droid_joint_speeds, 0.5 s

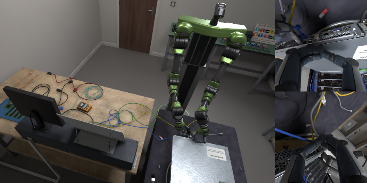R joints -12 19 74 10 -58 -110, 651 19 917, 11 77 -63, -72 50 49, 0, tips 0 -7 145, 12 3 146, -12 6 146. L joints -18 27 71 -41 -72 -81, 724 79 940, 43 -17 -89, 39 92 1, 0, tips 0 6 127, 12 -2 126, -12 -3 130. Torso joints 704. Base. Camera 1466 -333 2107, -70 -11 -70, -24 97 8

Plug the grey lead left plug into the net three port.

[0.12, 0.04, -0.18, 0.43, 0.13, -0.30, 1.00, 0.000, 0.000, 0.000, 0.000, 0.000, 0.000, 0.000, 0.000, 0.000, 0.00, 0.00, 0.00, 0.00, 0.00, 0.00, 1.00, 0.000, 0.000, 0.000, 0.000, 0.000, 0.000, 0.000, 0.000, 0.000, 0.000, 0.000, 0.000, 0.000]
